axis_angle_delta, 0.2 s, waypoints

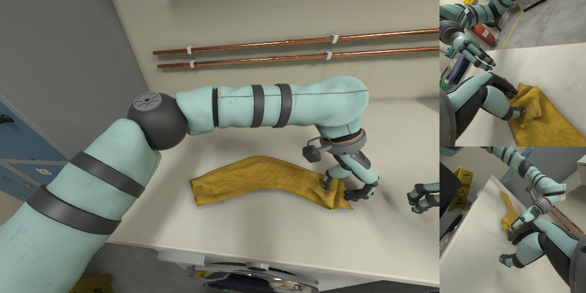R 439 -283 49, 7 23 -97, 29 92 24, 32, tips 12 17 104, 18 61 105, 3 62 105. L 482 -164 15, 3 10 -99, 31 95 10, 29, tips 13 -20 104, 18 -61 105, 4 -61 105. Base. Head 15 24. Camera 254 23 329, 70 24 -67, 24 -97 -8

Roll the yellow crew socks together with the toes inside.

right position: 0.0 0.0 0.0; rotation: -0.84 0.50 0.21 0.3; gripper: 3.2; thumb: 0.0 0.0 0.0; index: 0.0 0.0 0.0; middle: 0.0 0.0 -0.1
left position: 0.0 0.2 0.0; rotation: -0.10 -0.07 0.99 0.5; gripper: 2.3; thumb: 0.0 -0.9 -0.2; index: 0.0 0.6 -0.1; middle: 0.0 0.3 0.0
base: 0.0 0.0 0.0
head: 0.0 0.1
